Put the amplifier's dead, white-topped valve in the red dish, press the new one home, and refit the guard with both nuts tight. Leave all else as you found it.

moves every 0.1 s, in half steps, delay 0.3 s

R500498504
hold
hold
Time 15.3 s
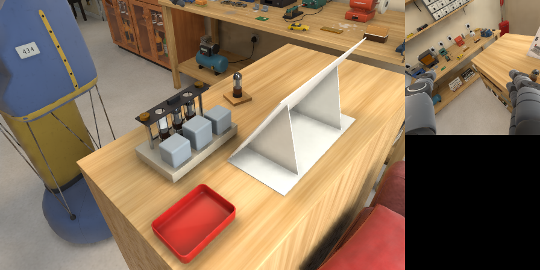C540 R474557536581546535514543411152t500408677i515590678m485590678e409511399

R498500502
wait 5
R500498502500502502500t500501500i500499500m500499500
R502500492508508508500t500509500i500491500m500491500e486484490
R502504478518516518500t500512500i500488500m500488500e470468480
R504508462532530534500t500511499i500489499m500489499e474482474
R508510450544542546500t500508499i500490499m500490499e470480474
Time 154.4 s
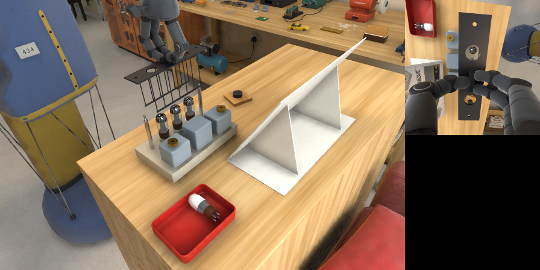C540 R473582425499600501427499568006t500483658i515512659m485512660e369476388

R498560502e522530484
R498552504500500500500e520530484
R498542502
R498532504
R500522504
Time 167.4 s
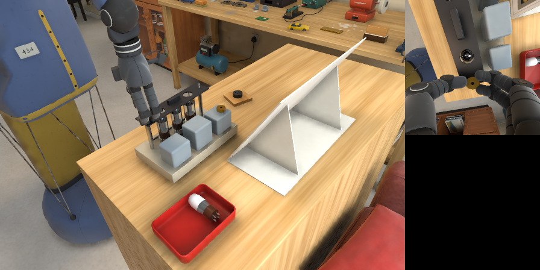C540 R456611405501600500549499413015t500478659i515514660m485518660e357476378

R498502502500516500500
R498502502500534500500
R500500502500562500500e506536466
R500498502500588500500t500507497i500495497m500495498
R498500502500600500500t500507496i500494497m500494498
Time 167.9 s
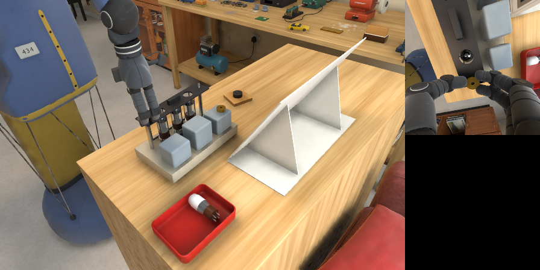C540 R456612405501600500542500409015t500478659i515514660m485518660e357477376

R498500502500600502500
R500498502500602502500m500495498e508528478
R498498504498600500500t500507497
R498498504498598500500
R500498504500596500500e506530480
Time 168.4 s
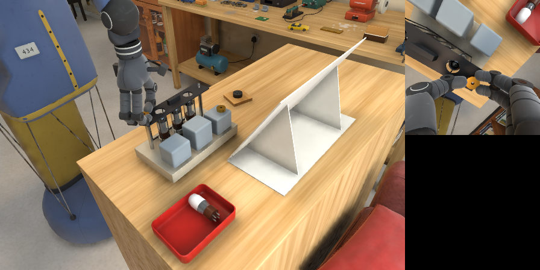C540 R456612405500600500459500409014t500478658i515513659m485517659e358486368

R498498504500596500500
R498498506500596500500
R500500506500596500500e508528482
R500498506500594500500
R500498506500596500500
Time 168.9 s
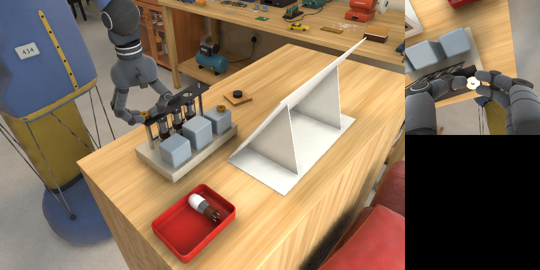C540 R455612405500600500403500477014t500478658i515514660m485517660e359494362

R500500506500596502500e510526486
R502498506498596502500
R502498506498594500500
R502498506500596500500e504528484
R502500506500598500500
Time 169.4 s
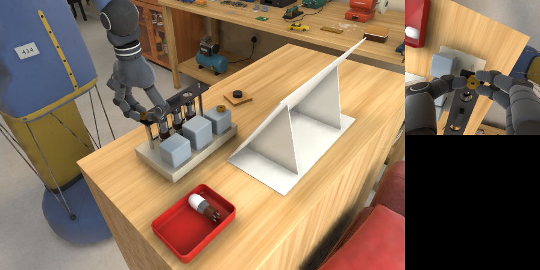C540 R455612405500600501422499562014t500479658i515514660m485517660e360499358

R504498506500596500500e508522490
R504498506500596500500
R504500506500594502500
R504500504500596502500e508522492
R504498504498594500500
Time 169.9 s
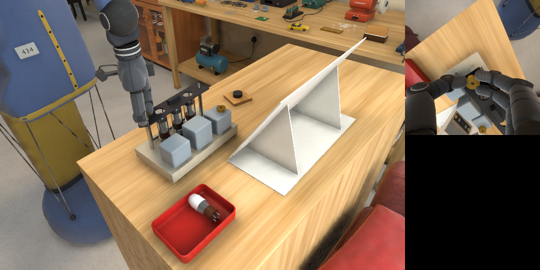C540 R455612405501600501502499600014t500478658i515514660m485517659e360506354

R504498504498590500500e502508498
R504500502500590500500e502504500
R504498502500590500500e502504498
R504498502500588500500e500488506
R502500502500588500500e500490506
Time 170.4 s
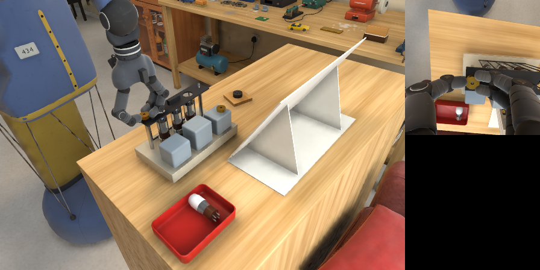C540 R455612405501600501578499562014t500478658i515513659m485516659e361508353

R502498502500594500500
R502498502502588500500e504518492
R502500502500556500500
R502498502500520500500
hold
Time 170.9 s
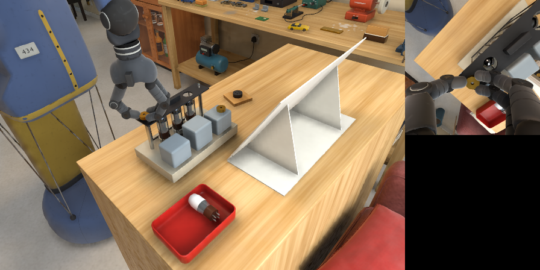C540 R455612405501600500598499482014t500478658i515513659m485516659e361508353

hold
R500498502500494500500t500506497i500496498m500497499e500494504
R500498502500488500500t500502499i500499500m500499500e498486508
R502500502500474500500t500499500i500501500m500501500
R502498502500456500500t500498500i500502500m500502500
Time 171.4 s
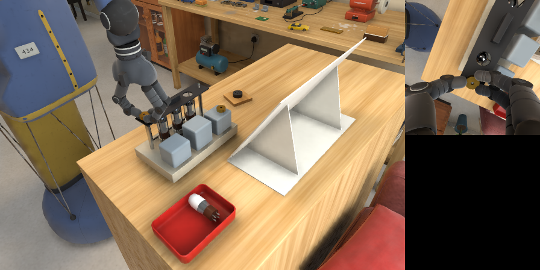C540 R455612405501600501594499466014t500478658i515513659m485516659e361508353

R500498502500432500500t500497500i500503500m500504500e498488506
R500498502500414500500t500496500i500504500m500505500
R500498502500406500500i500509500m500506500e496482510
R500498502500404500500t500498500i500509500m500504500
R500496502500404500500t500501500i500505500e496480510
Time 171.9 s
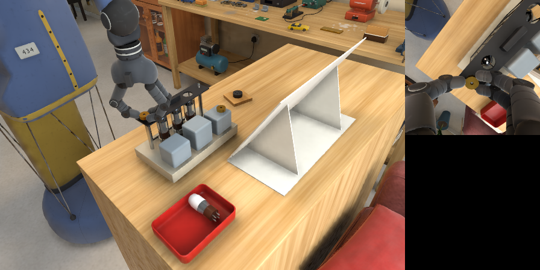C540 R455612405501600501600499507021t500474659i515516660m485519659e360504355

R498498502500406500500t500502500
R498498502500406498500t500503500e498480512
R500496504500404498500
R500496504500404500500t500501500
R498498502500402500500e500480518
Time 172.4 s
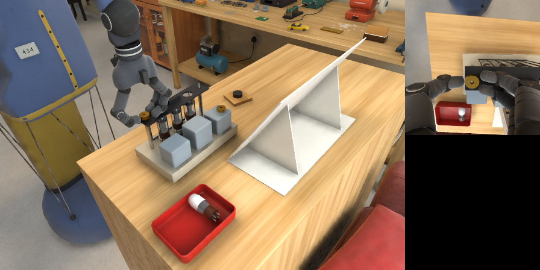C540 R455612405500600501557499582028t500473659i515524660m485524659e359498359

R500498502500402500500m500500501
R500496504500402500500e500476520
R500496504500400498500
R498498502500400498500e498476518
R498498502500402500500
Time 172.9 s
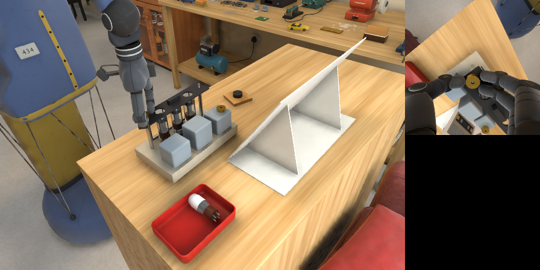C540 R456612405499600501470499595027t500475659i515524660m485524660e359491364

R500496502500402500500
R500498502500402500500e500478522
R500496502500400498500
R498496504500402498500e498474524
R498496504500402500500
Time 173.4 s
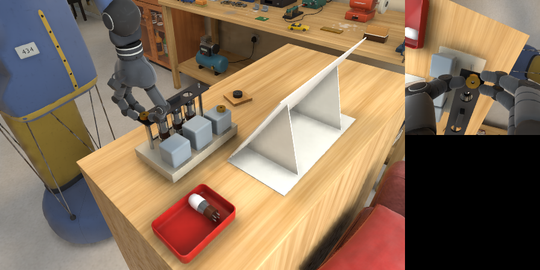C540 R456612405499600501405499531027t500475659i515524660m485524660e358484370

R500496502500402500500
R500498502500402498500e500478526
R500498502500402498500
R498496504500402500500
R500496502500400500500e502476530
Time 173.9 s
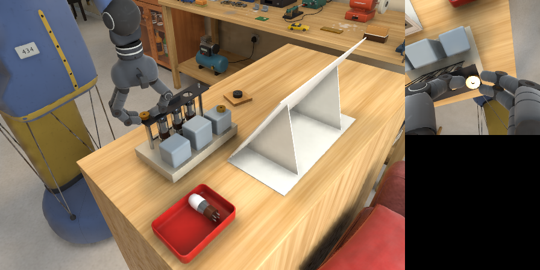C540 R456612405500600500418500442027t500475659i515524660m485524660e358476378

R500498502500402500500
R498498502500402500500
R498498502500402500500e500478532
R498496502500408498500
R500496504500442498500
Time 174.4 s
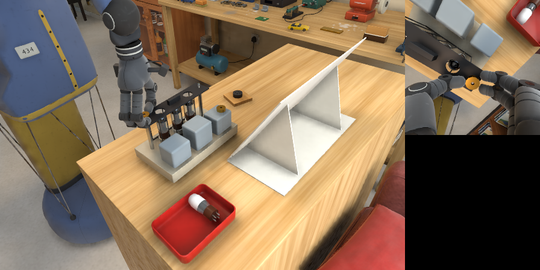C540 R456612405500600499498499400027t500475659i515524660m485524660e358469386

R500498502500480500500
hold
hold
Rt500504500i500496501m500495500
Rt500505500
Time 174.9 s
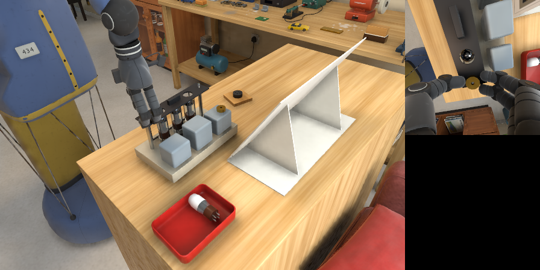C540 R455612405501600500550499413027t500475659i515524660m485524660e358466391

R498496502t500499500i500495500m500494500e502512482
Rt500498500i500494500m500494500
Ri500494500m500495500
Ri500495500m500494500
Ri500494500m500494500
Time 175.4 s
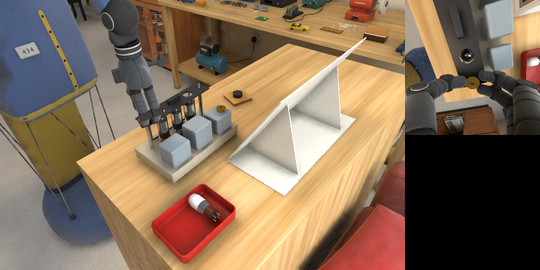C540 R455612405501600500549499413021t500476659i515519660m485518660e357467389

Rt500504499i500499499m500498499
Rt500507497i500497497m500497497
Rt500510496i500495496m500495496
R500498504500502500500t500509496i500494497m500493496
R500496504500516500500t500510496i500492497m500492496
R500496502500536500500
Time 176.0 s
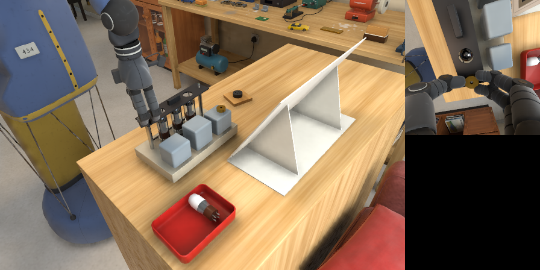C540 R455612405501600500549499413016t500476659i515515660m485514660e358467389

R500496502500564500500
R500496502500588500500
R500496502500598500500e502528464
R500496504500600500500
R500496504500602500500
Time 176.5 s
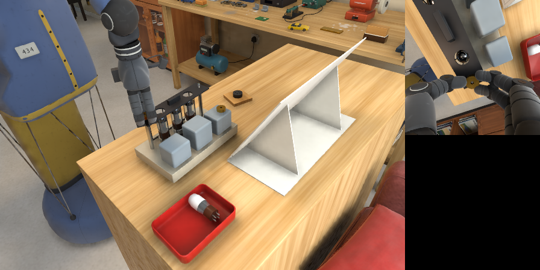C540 R455612405501600500516500401014t500477659i515514660m485514660e357471384

R500496502500600500500e504530470
R500496502500600502500
R500496504500600502500
R500498502500600500500e506530472
R500498502498602500500
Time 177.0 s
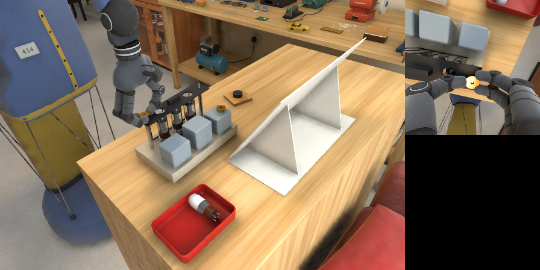C540 R455612405500600500429500430014t500477659i515514660m485514660e357478375

R500496504498600500500
R500498502500598500500e504530476
R500498502500596500500
R500496502500596500500
R500498502500596500500e506528478
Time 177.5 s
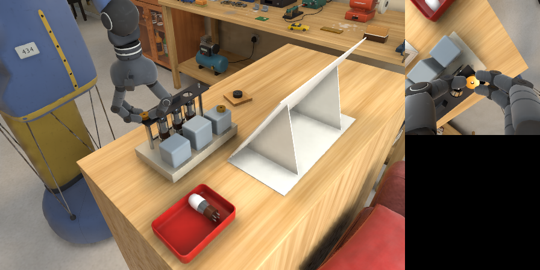C540 R455612405500600500401500517014t500478659i515514660m485514660e357486368

R500498502500596502500
R500496502500594502500
R500498502500596500500e504528482
R500498502500596500500
R498496502500596500500e504526484
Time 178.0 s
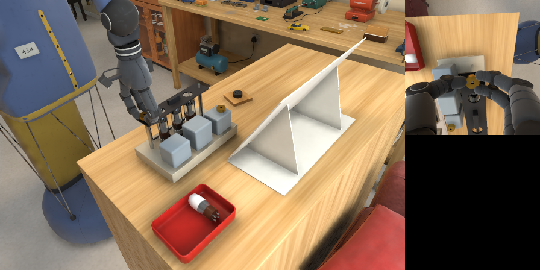C540 R455612405500600501452499588014t500478659i515514660m485514660e358493362

R498498504500596500500
R498498504500596500500e506524486
R498498502500596500500
R498498504500598502500
R498498504500596502500e506524488
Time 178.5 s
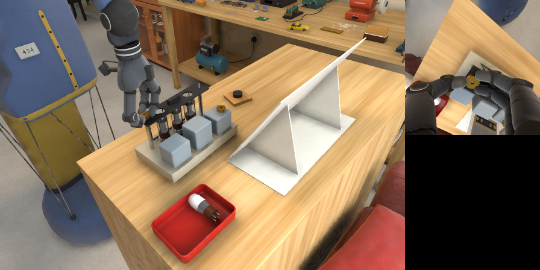C540 R455612405501600501540499592014t500478659i515514660m485514660e359499358

R498498504500594500500
R498498504498594500500e504522488
R498498502500596500500
R498498504500596500500e506522490
R498498504500572500500
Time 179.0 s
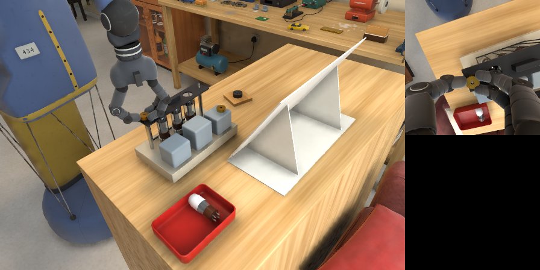C540 R455612405501600501597499525014t500478659i515514660m485514660e360505354

R498498504500532500500
hold
hold
R498498504498494500500t500506497i500494497m500494497e502490506
R498498504498488500500t500502499i500498499m500498499e500482510
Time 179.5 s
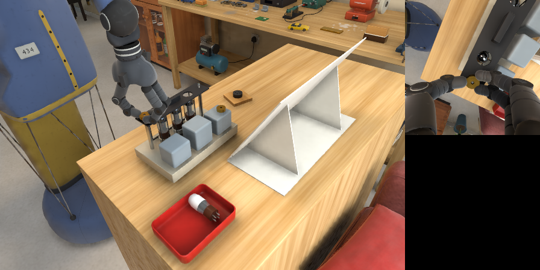C540 R455612405501600501594499465014t500478659i515514661m485514660e360508353

R498496504500474500500t500499500i500501500m500501500
R498498502500456500500t500498500i500502500m500502500e498492506
R500498502500434500500t500496500i500503500m500503500
R500498504500414500500t500496500i500504500m500505500e498484510
R500498504500404500500t500495499i500508499m500509499
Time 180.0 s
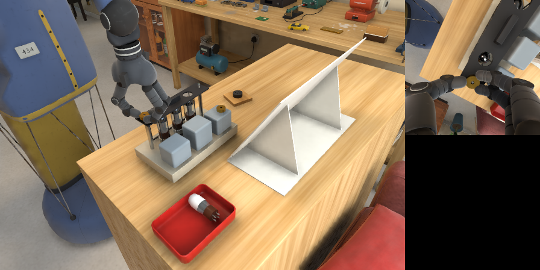C540 R455612405501600500598499479017t500477659i515516661m485516661e360504355

R500496504500404500500t500498500m500508499e498480512
R500498502500406500500t500502500i500504499m500504500
R500498502500406500500i500501500m500500501e498480512
R498496502500406500500i500499500m500499500
R498496504500406500500
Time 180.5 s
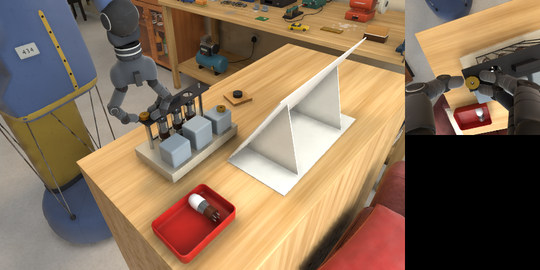C540 R455612405500600501582499557030t500472659i515524660m485525660e359499358

R500498502500406500500e498480514
R500498502500404500500
R500496504500402498500e498476518
R500496504500400498500
R498496502500400500500
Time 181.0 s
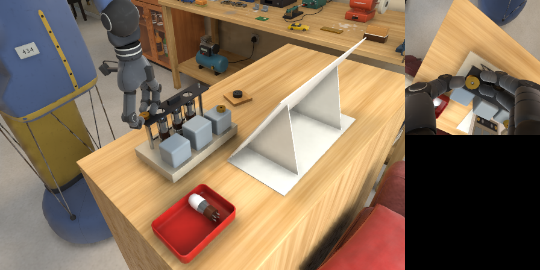C540 R455612405500600501507499600027t500475659i515524660m485524660e359493362

R500498502500402500500e500478520
R500498502500402500500
R500496502500400500500e500476522
R500496502500400498500
R500496502500402498500e498476522
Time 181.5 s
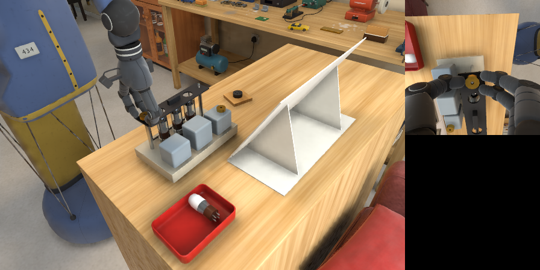C540 R455612405500600501424499565027t500474659i515524660m485524660e358486368

R498498502500402500500
R500496502500402500500e500476526
R500498502500400500500
R500496504500400498500e500476528
R498498504500402498500
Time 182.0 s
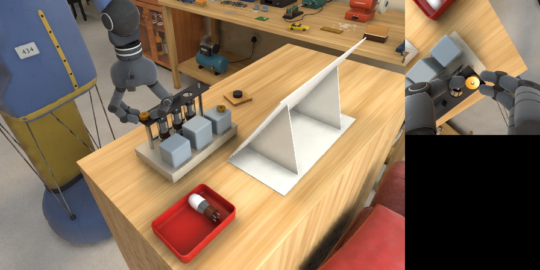C540 R455612405500600500403500477027t500474659i515524660m485524660e358478375

R498496502500402500500
R500498502500400500500e504478532
R500498502500402500500
R498496502500402500500
R498496502500400500500e504478534
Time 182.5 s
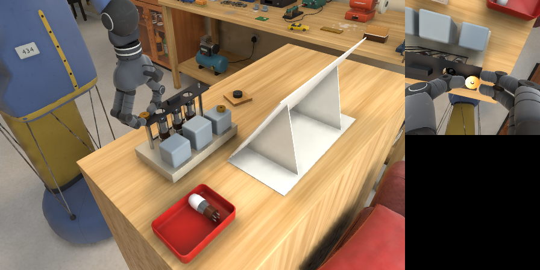C540 R455612405500600500462500408027t500474659i515524660m485524660e358471384

R500496502500408500500
R500498502500444500500
hold
R500496502502498498500
hold
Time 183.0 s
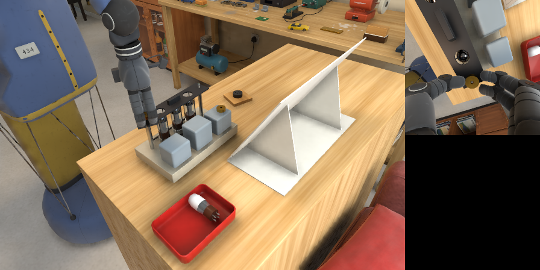C540 R455612405500600500546500411027t500474659i515524660m485524660e358465393

R498498502500500500500
R500498504
Rt500504500i500496500m500496500
Ri500495500m500495500
R498496502t500499500i500495500m500495500e502510486
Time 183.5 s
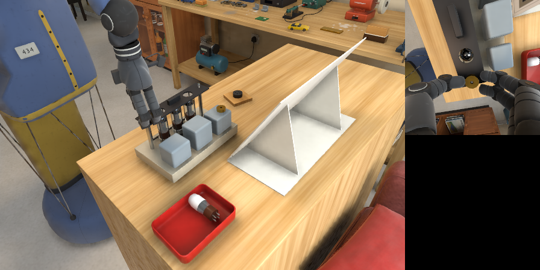C540 R455612405500600500549500413027t500474659i515524660m485524660e358465392

Ri500495500m500495500e502510484
Ri500495500m500495500
Ri500495500m500495500
R500498504498502500500i500495500m500495500
R500496504498516500500i500501500m500499500e502526466
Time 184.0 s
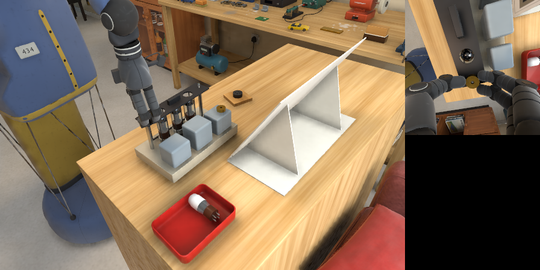C540 R455612405501600501549500413021t500474659i515518660m485518660e358466390

R500496504500534500500t500505499i500498499m500499499e500552430
R498500502500564500500t500508497i500496497m500496497e502560424
R498498504500588502500t500509496i500494497m500494496
R500498504500600502500t500509496m500494497
R500498504500600500500i500494497m500493497
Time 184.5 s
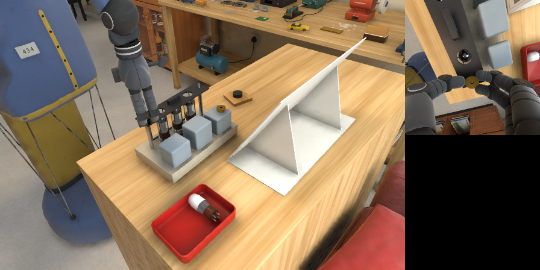C540 R455612405501600500533500405017t500475659i515515660m485516661e357474380

R500498504498600500500e504530472
R500498502498600500500
R500498504500600500500e506528476
R500498504500602500500
R500498504500600502500
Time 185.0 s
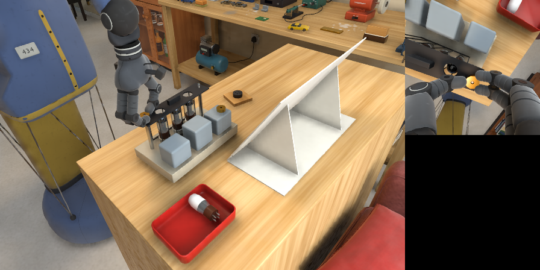C540 R455612405500600500443500418015t500477658i515514660m485515660e357482371

R500498504500596500500e506530476
R500498504500596500500
R500498504500596500500
R500498504500596502500e506526482
R500498504500596502500
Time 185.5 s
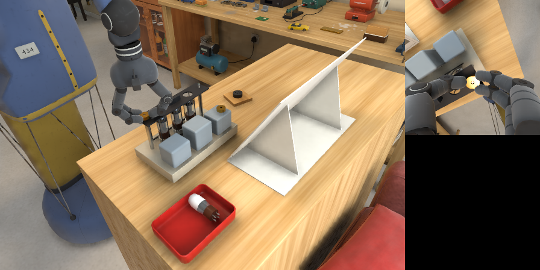C540 R455612405500600501400500497015t500478658i515514660m485515660e358490364

R500498504498596500500
R500498504498594500500e504526484
R500498504500596500500
R500498504500596502500e506524486
R500498504500594502500
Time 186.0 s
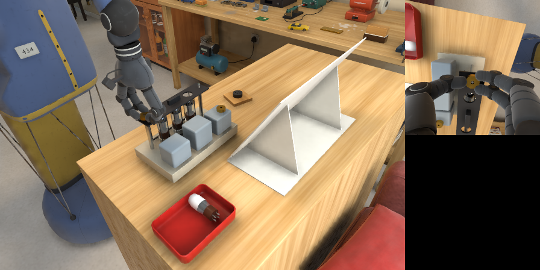C540 R455612405501600501436500577015t500478658i515514659m485515660e359496360

R500498504500596500500
R500498504500596500500e504524486
R500498504500596502500
R500498504498596502500
R500498502498596500500e504522490
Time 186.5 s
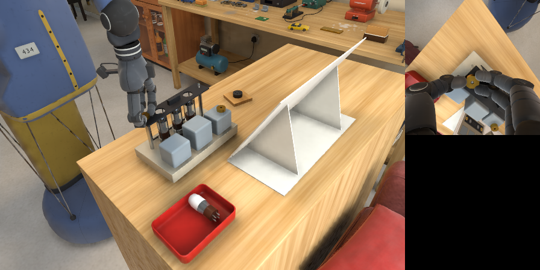C540 R455612405501600501522499598015t500477658i515514659m485515660e359502356

R500498502500594500500
R498498502500596500500e504522488
R500498502500596500500e504516492
R498498504500592500500e500490506
R498498504500590500500e498488506
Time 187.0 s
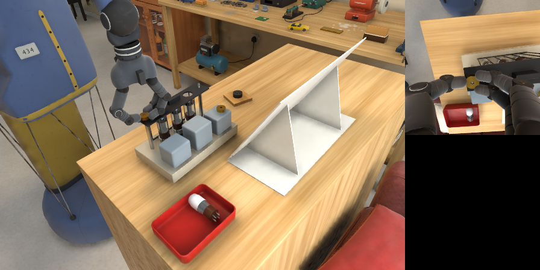C540 R455612405501600501590499543015t500477658i515514659m485515660e361508353

R498498504500576500500
R498498502500540500500
hold
hold
R498498504500496500500t500506497i500496498m500494497e500492506
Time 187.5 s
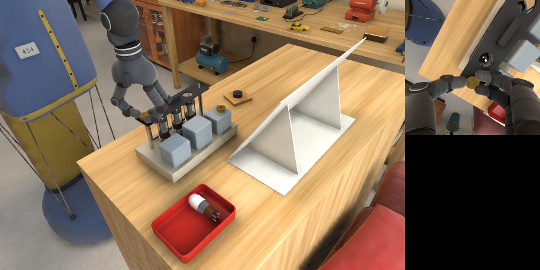C540 R455612405501600500594500467014t500478658i515514659m485515660e360507353

R498498504500490500500t500503499i500498499m500498499e496482510
R498498504500474500500t500499500i500501500m500501500e496484508
R500498502500456500500t500498500i500501500m500502500
R500498502500432500500t500497500i500502500m500503500
R500498502500414500500t500496500i500504500m500504500e496486508
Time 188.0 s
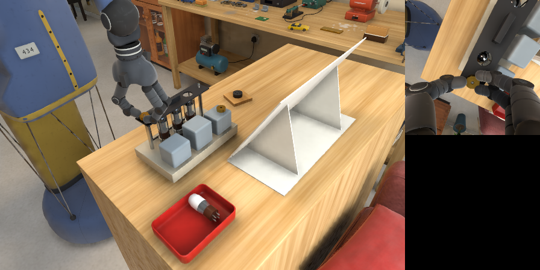C540 R455612405500600500596500471015t500477658i515515660m485516660e360504355

R498498504500408500500t500496500i500508500m500507500
R498496504500406498500i500508500m500506500e496482510
R500498502500404498500t500501500i500504500
R500496502500406500500t500503500m500501500e498482512
R500498502500406500500
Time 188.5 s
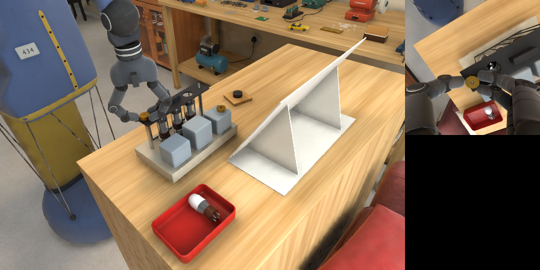C540 R455612405500600501591500541027t500472658i515521660m485522660e359499358

R500496504500406500500e498480514
R498498502500406500500
R500496504500404500500e500478516
R500498502500402500500
R500496502500402498500e498476518
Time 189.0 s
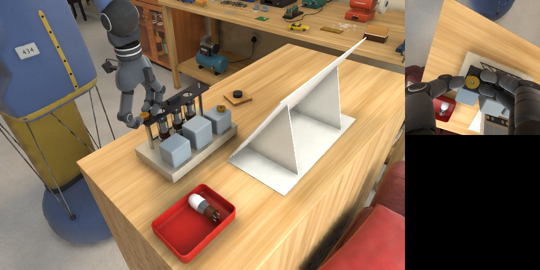C540 R455612405500600501525499597027t500475658i515524660m485524660e358493362

R500498502500402498500
R500496502500402500500
R500498504500402500500e502478522
R500498502500402498500
R498496502500402498500e498474524
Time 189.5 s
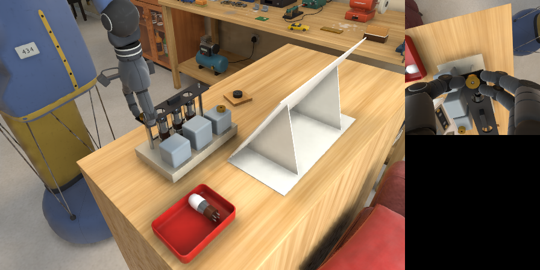C540 R455612405500600501437499578027t500475658i515524660m485524660e358487367

R498496502500400500500
R500496502500402500500
R500498502500402500500e500478526
R500496502500402498500
R500496504500402498500e500474530
